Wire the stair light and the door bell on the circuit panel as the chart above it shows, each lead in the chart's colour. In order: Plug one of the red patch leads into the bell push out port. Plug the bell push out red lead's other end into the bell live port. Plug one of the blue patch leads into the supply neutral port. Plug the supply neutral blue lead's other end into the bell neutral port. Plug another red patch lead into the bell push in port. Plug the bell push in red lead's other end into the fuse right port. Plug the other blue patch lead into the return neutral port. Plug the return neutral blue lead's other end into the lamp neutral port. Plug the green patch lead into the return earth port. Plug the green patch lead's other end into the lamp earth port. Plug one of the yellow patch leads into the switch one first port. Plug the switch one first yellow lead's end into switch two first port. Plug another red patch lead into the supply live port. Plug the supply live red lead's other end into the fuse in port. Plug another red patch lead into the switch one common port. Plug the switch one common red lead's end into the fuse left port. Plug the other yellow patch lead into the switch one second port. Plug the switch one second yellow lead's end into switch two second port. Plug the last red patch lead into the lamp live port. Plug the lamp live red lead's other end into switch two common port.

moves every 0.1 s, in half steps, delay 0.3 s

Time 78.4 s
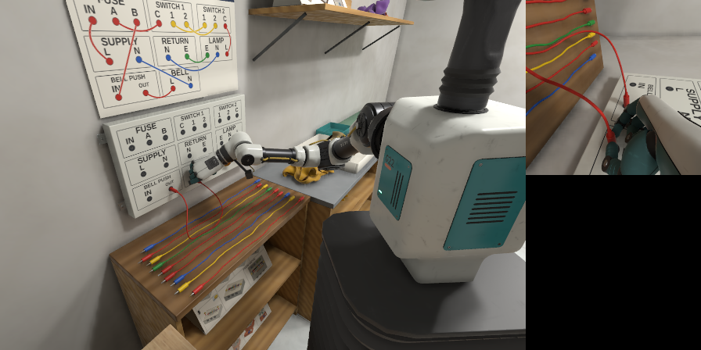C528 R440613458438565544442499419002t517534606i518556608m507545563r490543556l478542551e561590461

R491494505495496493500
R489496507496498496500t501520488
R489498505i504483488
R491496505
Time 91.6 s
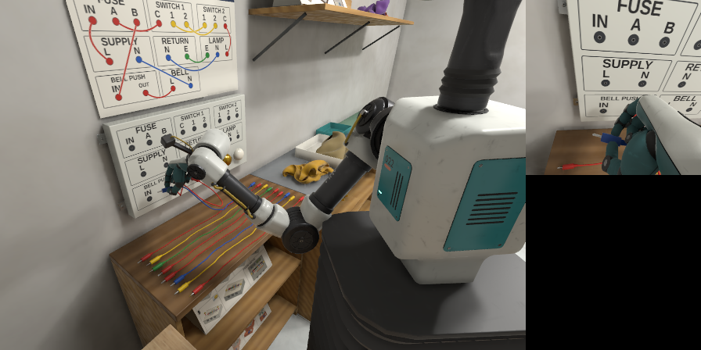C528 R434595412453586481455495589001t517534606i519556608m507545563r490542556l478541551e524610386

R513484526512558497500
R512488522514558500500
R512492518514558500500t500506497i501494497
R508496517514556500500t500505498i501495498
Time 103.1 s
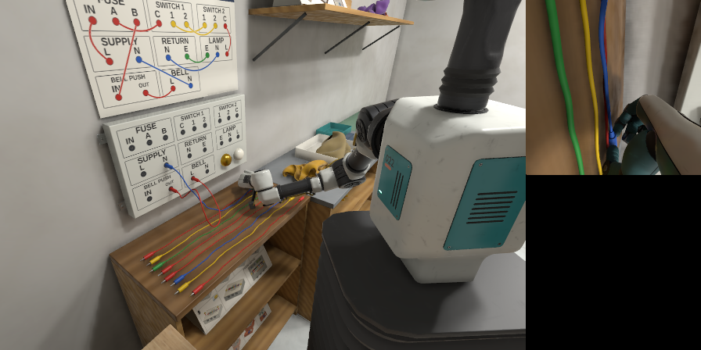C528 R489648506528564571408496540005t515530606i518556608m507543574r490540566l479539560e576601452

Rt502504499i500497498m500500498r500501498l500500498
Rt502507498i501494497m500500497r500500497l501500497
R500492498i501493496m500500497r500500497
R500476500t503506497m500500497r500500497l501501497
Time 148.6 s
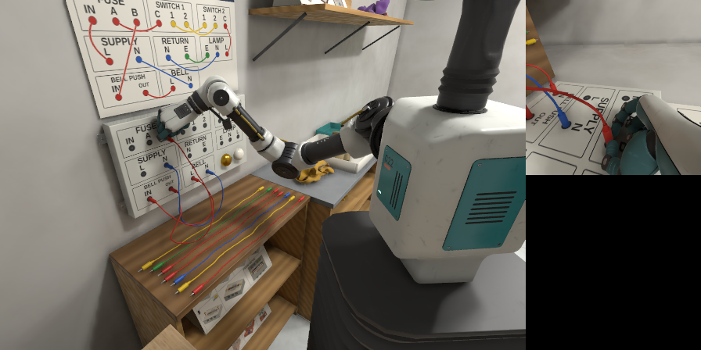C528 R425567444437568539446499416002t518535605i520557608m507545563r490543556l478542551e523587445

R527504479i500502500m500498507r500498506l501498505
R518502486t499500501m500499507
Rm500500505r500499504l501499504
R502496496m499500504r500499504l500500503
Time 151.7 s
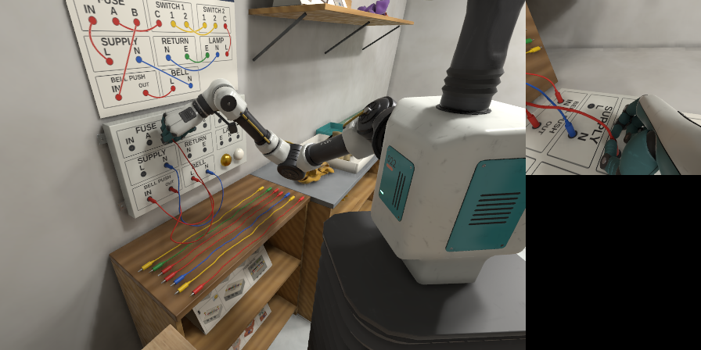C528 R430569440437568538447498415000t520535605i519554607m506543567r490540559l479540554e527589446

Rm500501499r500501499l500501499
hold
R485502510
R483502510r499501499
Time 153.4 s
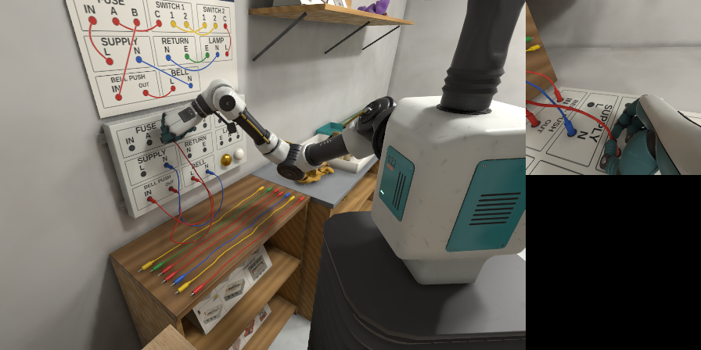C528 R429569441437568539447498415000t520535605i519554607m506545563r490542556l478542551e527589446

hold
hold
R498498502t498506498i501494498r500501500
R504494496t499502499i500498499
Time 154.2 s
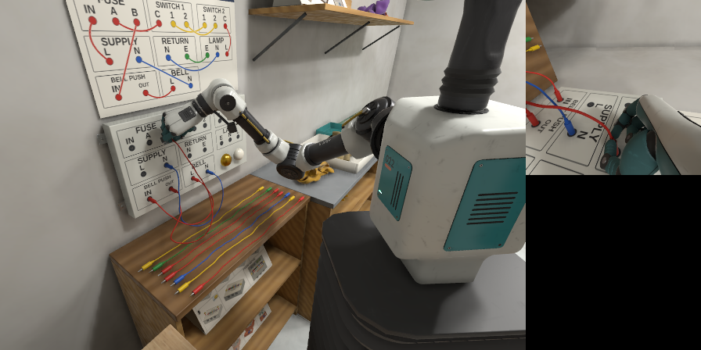C528 R429568441437568539446499416000t520535606i519554607m506545563r490543556l478542551e527589447

R516446448478518497500t498497500i499508501m500500506r500499504l501497503
R503482438466530496500t498499500m500500507r500499507l500499504
R492518435459536493500t498500500m500500506l500499503
R485542440457538493500m500499505r500500504
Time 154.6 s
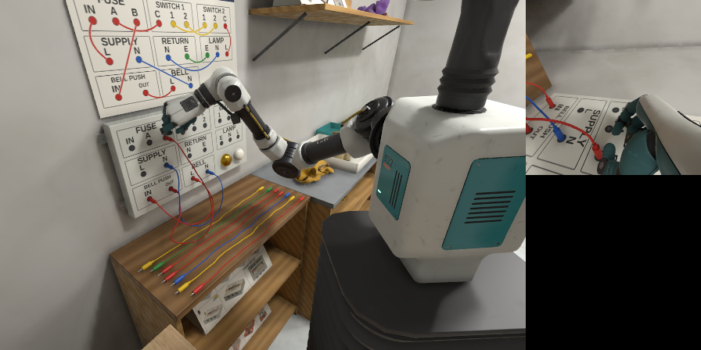C528 R434559436439570537444495418008t520530606i518561607m506544565r490541558l479541552e524587446

R482562448457538493500r500500502l500500502
R481572455456538495500m500500502r500500502l501500502
R481582459456538495500r500500502
R478588461459538493500l501500502
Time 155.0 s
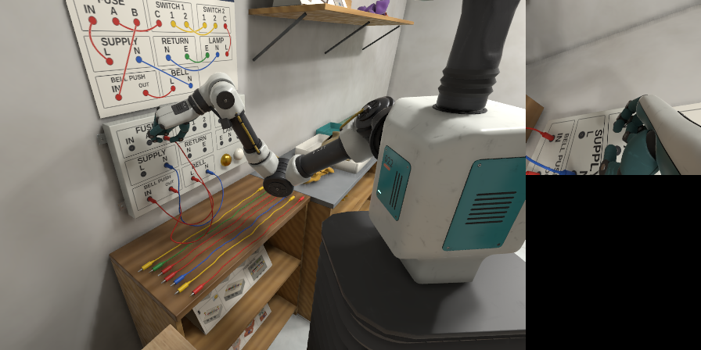C528 R431567422452584527423475442009t518530606i518564607m506543573r490540564l478539556e516596424

R478588465461538493500l500500502
R480586467463536494500
R485574474468532496500
R488560478474524497500
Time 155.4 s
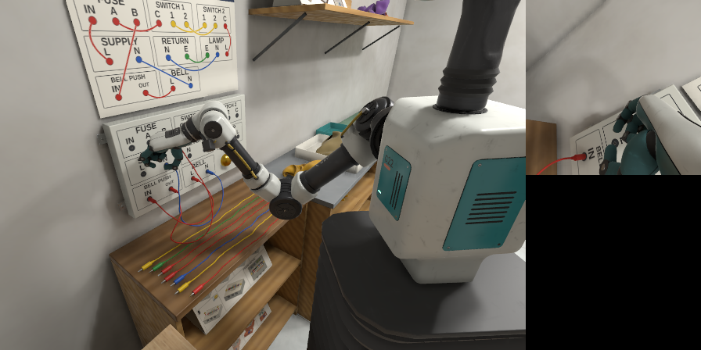C528 R427583415461591514411466470010t518530606i518564607m506543574r490540566l479539558e519604413

R495534487484514498500
R499510494
hold
hold
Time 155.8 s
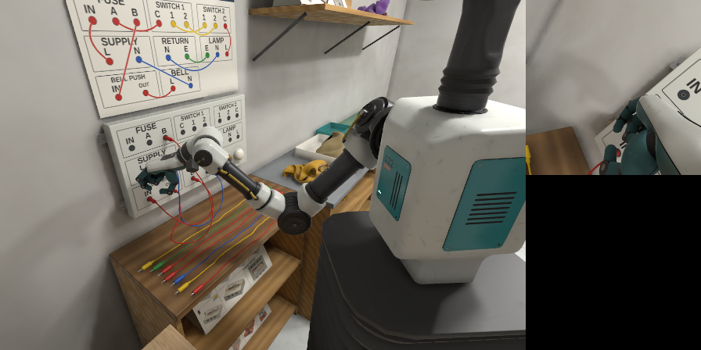C528 R424597410465594501406465496010t518530606i518564607m506543574r490540566l479539559e524610404

hold
B497502500
B488509500
B477517500
B468524500
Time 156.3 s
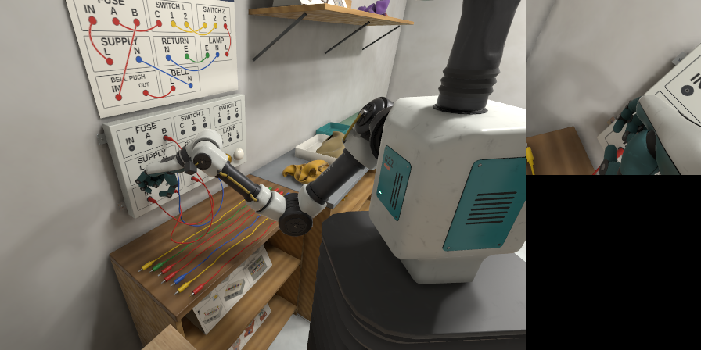C528 R424598410466594500406466497010t518530606i518564607m506543574r490540566l479539559e525610402

B462528500
B460529500
B464527500
B473521500
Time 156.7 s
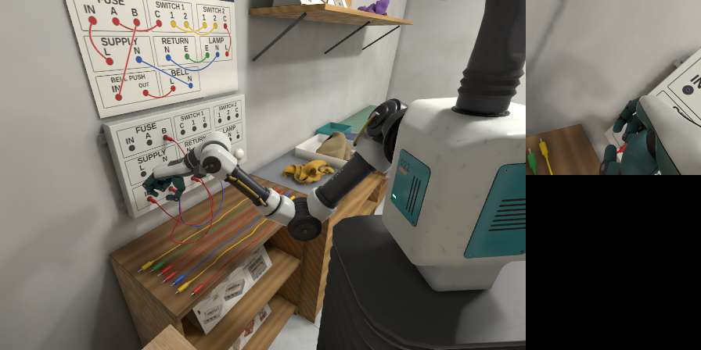C528 R433598404465594500406465497010t518530606i518564607m506543574r490540566l479539559e534610396

B484512500
B494504500
hold
hold
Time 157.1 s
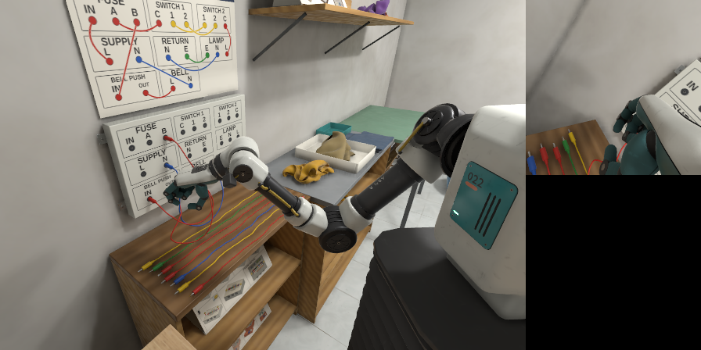C528 R450597392465594501406465497010t518530606i518564607m506543574r490540566l479539559e550610386

hold
hold
R507500495494506499500
R504512496486512498500
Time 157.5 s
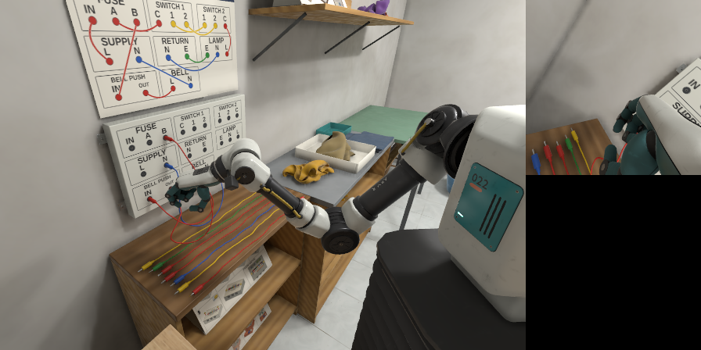C528 R450599393466594500406466497010t518530606i518564607m506543574r490540566l479539559e551610385

R504524496478518495500
R504528496470524494500
R507536493464530494500
R507544491461534493500
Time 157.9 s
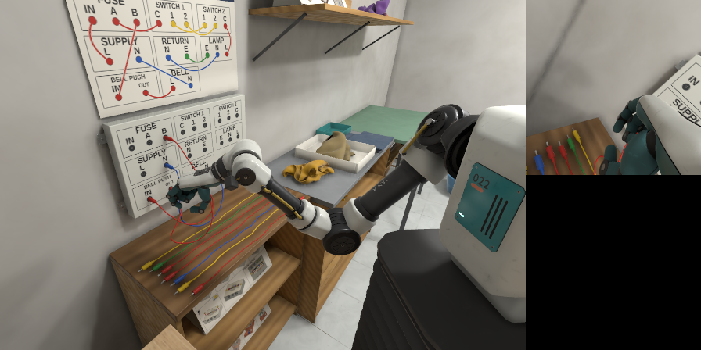C528 R451600392466594496406466504010t518530606i518564607m506543574r490540566l479539559e553611385

R507552489457536493500
R505560489457538491500
R504580486457536491500
R500598484461534493500
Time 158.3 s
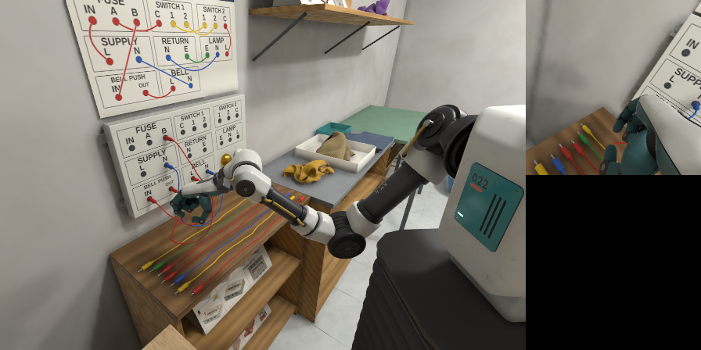C528 R452609390468592479408475532010t518530606i518564607m506543574r490540566l479539559e557614383

R496606481472524495500
R492600483486514498500
R494582485
R495560487
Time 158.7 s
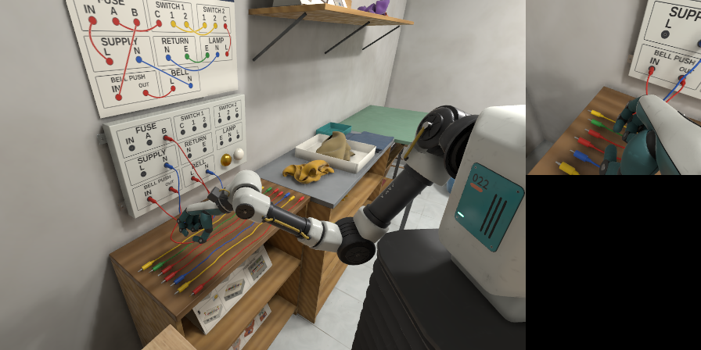C528 R452623387466586463417492555010t518530606i518564607m506543574r490540566l479539559e562616381

R499532494500500500500
hold
hold
R502496498
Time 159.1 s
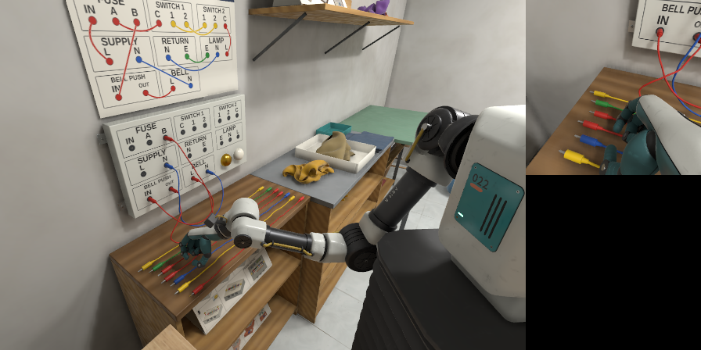C528 R450641384465584459421496561010t518530606i518564607m506543574r490540566l479539559e565618378

hold
hold
hold
R500496498
hold
R500496500
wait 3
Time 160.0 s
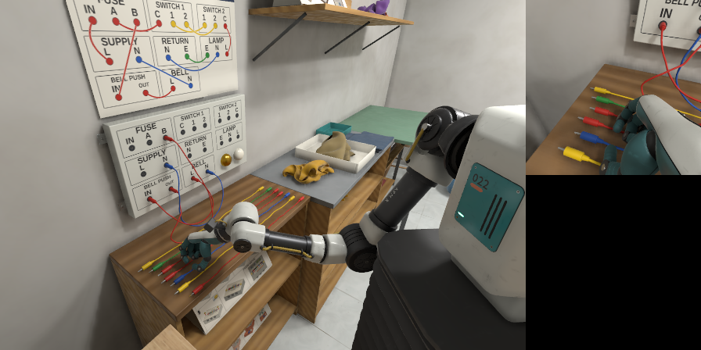C528 R450643384465584459421497561010t518530606i518564607m506543574r490540566l479539559e565618378

R492506485
R483514472
R480522467
R483524474
R486520478
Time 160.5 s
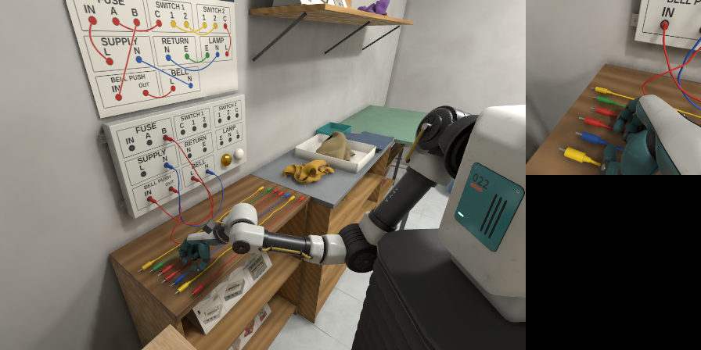C528 R448644383465584459421497561010t518530606i518564607m506543574r490540566l479539559e564618377

R488510480
R493502487
hold
hold
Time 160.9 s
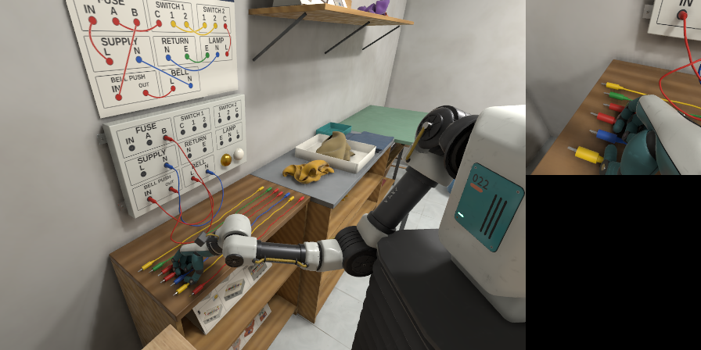C528 R445649378465584459421496561010t518530606i518564607m506543574r490540566l479539559e561616373

hold
hold
Rt500505500i500495500
hold
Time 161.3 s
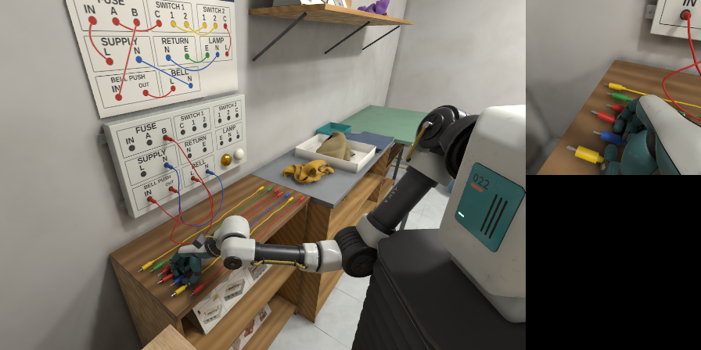C528 R444649377465584459421496561009t518530606i518564607m506543574r490540566l479539559e560616372

hold
Ri501495500
hold
Rt499501500i500495500
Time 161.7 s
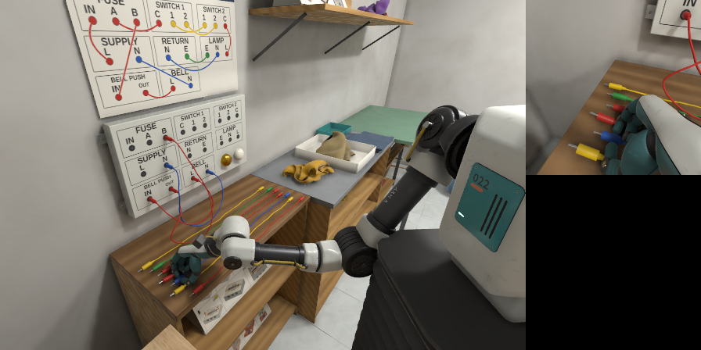C528 R444649377465584459421496561004t518534606i518561608m506543574r490540566l479539559e560616372

Rt500499500i500499500
Rt500502498i500497498m500500499r500500499l500500499
Rt500506497i501494497m500500497r500500497l501500497
hold
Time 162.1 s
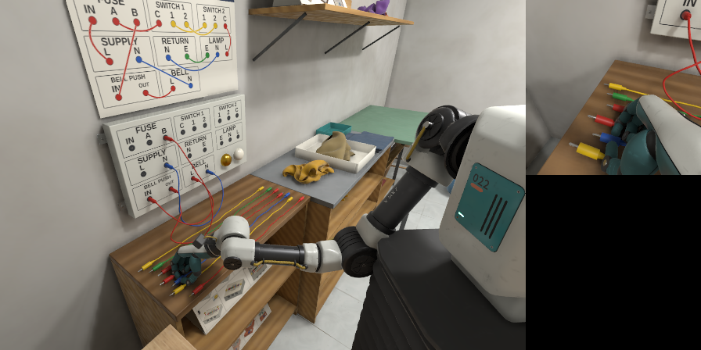C528 R444649377465584459421496561001t518534606i518557608m506543574r490540566l479539559e560616372

R502494498m500500497r500500497l501501497
R502476498t500506497i501494497m500500497r500500497l501501498
R502452498m500500497l500500498
R502422500t500504498i501496498m500500497r500500497l500500498
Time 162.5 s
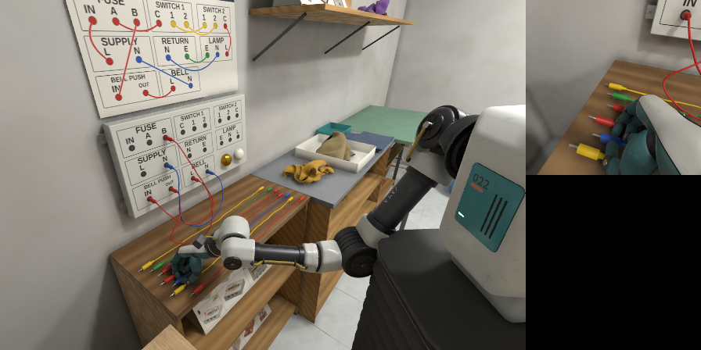C528 R444649377465584459421496561001t518534606i518557608m507544571r490540563l479539556e560616372

R506400503t500503499i501497498m500500497l500500498
R509376509r500501498l500501499
R516364518500504500500t500504499i500496498m500501498l500501499
R526362533496510502500t500505498i500495498r500501499
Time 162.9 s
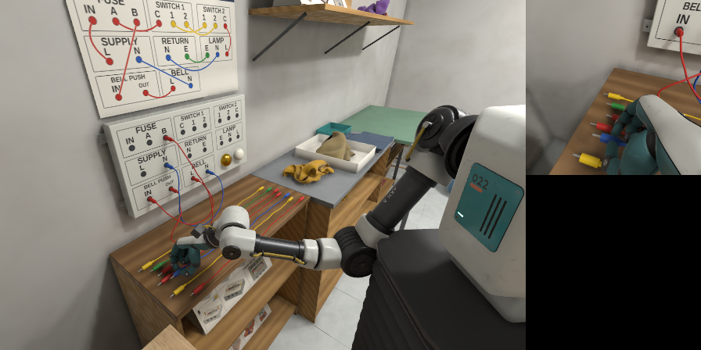C528 R444638377465584459421496561001t518534606i519557608m507544568r490540560l479540554e560615372

R535368548490520501500m500501498r500501498l500501499
R541376563486530502500t500506497i501494497m500500498l500501499
R547384576482540502500i501493496m500500498l500501499
R552400587478548501500r499501498l500500499
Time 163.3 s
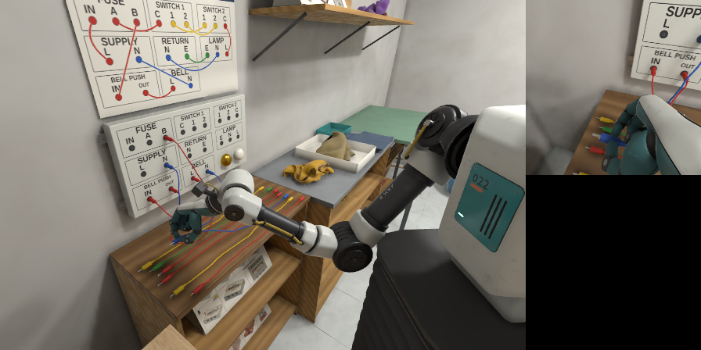C528 R448612382462583459424497565001t518534606i518557608m507545565r490541559l479541553e555613374

R553412595475552503500l500500499
R551428599475554503500
R547440598477558503500
R537454595478558501500
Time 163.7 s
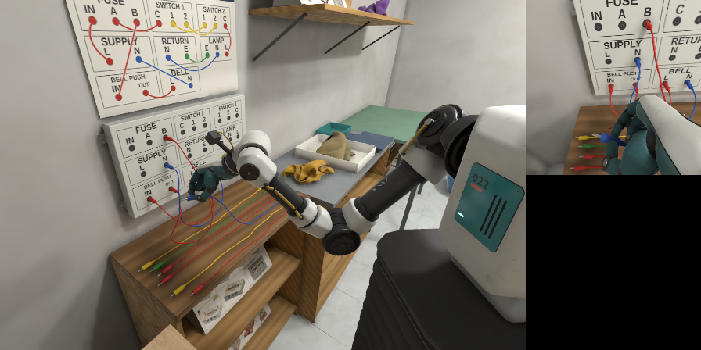C528 R457591398449577461445506584001t518534606i518557608m507545563r490542556l478542551e552610384

R527468594476556499500
R515484592476556497500i501494496r500501500
R503498591474556497500t500505498i501495497
R486512585474556495500t500503499i501496498
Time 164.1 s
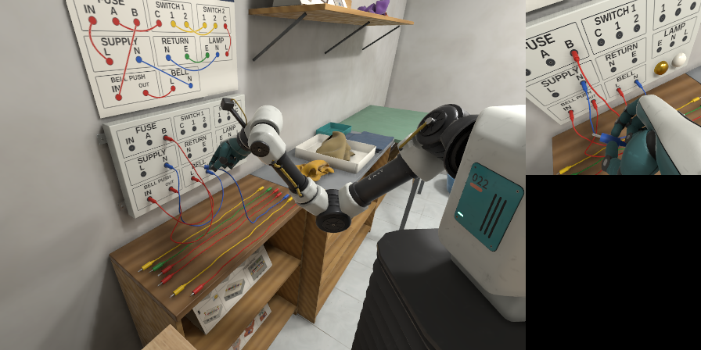C528 R465580421433569473485523596001t518534606i518557608m507545563r490543556l478542551e551604405

R470524579473554491500i501497498m500500501r500499501l501499501
R458534566471552487500t500504498i501496498m500500502r500499502l501499502
R451536559474548485500
R444532548478538485500t500505497i500495497
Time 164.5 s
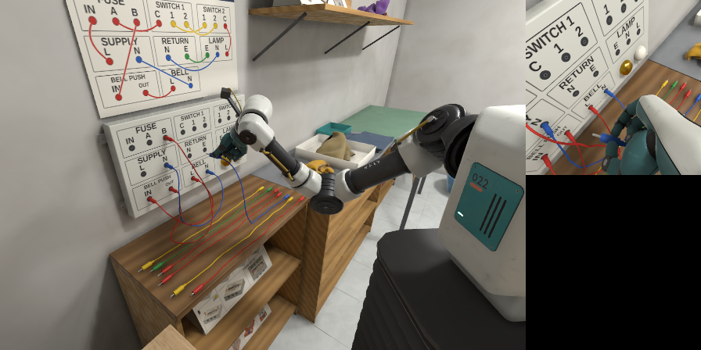C528 R463581437428568486519538591002t518534606i519556608m507545563r490543556l478542551e549599412

R441526541483528488500i501494497m500500499r500501499l500501499
R444518534491514493500t500506497m500500498r500501498
R455510523i501493496
R477502511l500500499
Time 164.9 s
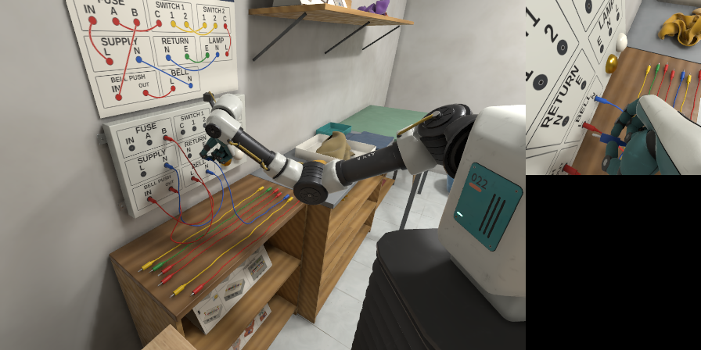C528 R451590451433574495550550570001t518534606i518557608m507545565r490542558l478541553e534584409

hold
Ri501494497
R502496496502500500500t500504499i501496498
Rt500503499i501497498m500500501r500499501l501500501
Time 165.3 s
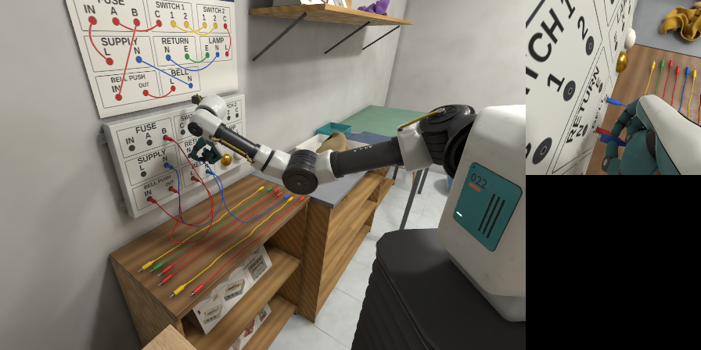C528 R445592454434575495552551569001t518534606i518556608m507545563r490543556l478542551e529578407

Rm500500502r500499502l501499502
Rm500500503
Rr500500502
R502494498
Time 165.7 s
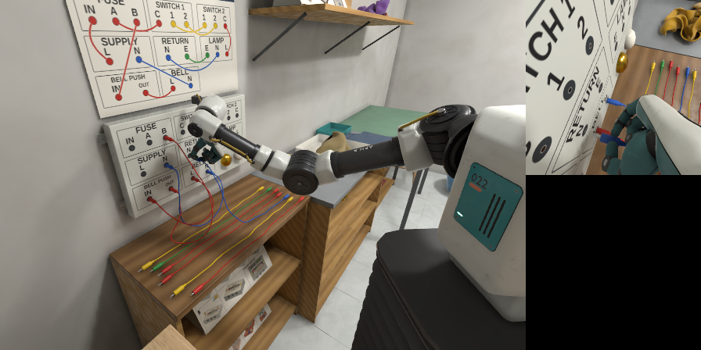C528 R445592454434575496552550569001t518534606i519557608m507545564r490542557l478541551e529578407

R498494502498504498500
R493494505495510495500
R491494505495510495500
R494494503
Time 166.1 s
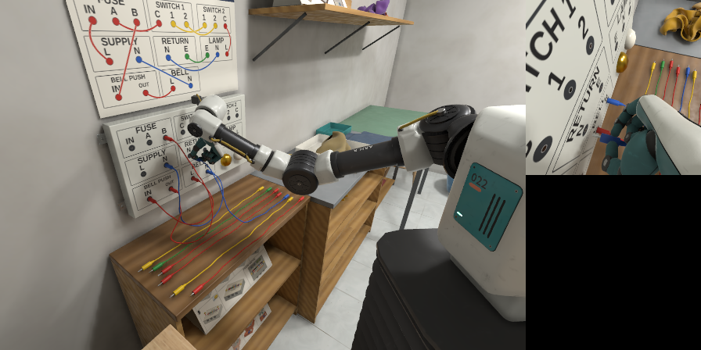C528 R445592454434575496553550569002t518534606i519557608m507545566r490542559l479541553e529578407

R496496504
R498496504
R498496502
R498494502
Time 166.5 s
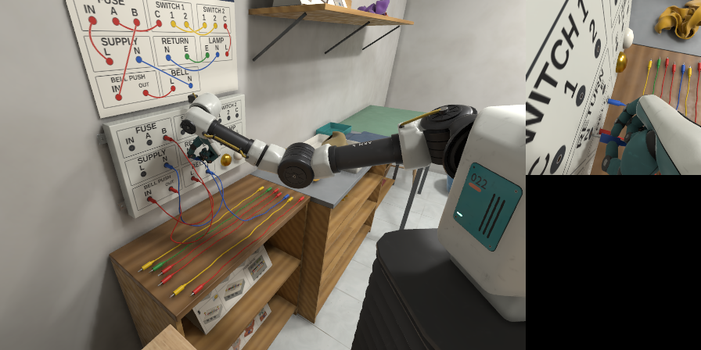C528 R443591456436577497557551565002t518534606i519557608m507545566r490542559l479541553e526572406

hold
hold
Rt501504498i500496498l500500501
hold
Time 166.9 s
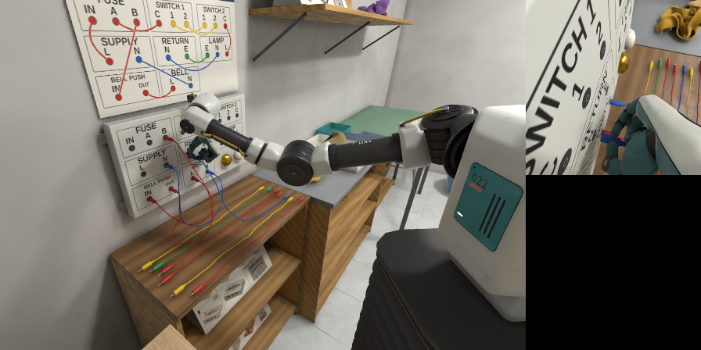C528 R442591457436577497557551565002t517534606i519557608m507545566r490542559l479541553e525571406

Rt502505498i501495498m500500499r500500499l500501499
R502496498500498500500t501506497i501494496m500500498r500500498
R500496500500496500500t502510495i502490494
R498496502502494502500t502512494i502489493m500500498r500501498l500500499
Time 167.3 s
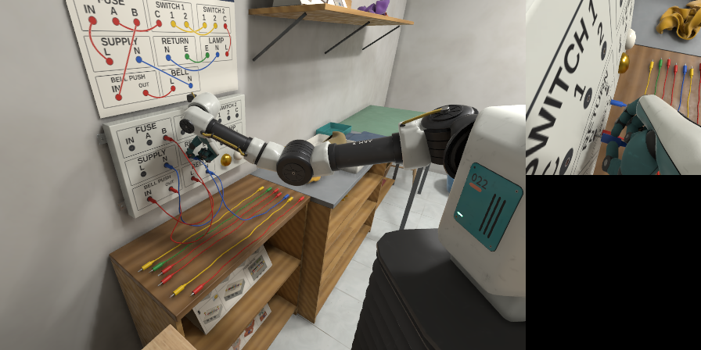C528 R442591457436576497557551565001t517535606i518557608m507545566r490542559l478541553e525570406

R496496504
R496496504t502513493i503487492
R493494505500500500500t502515492i503486491
R494496503t503517490i504484489
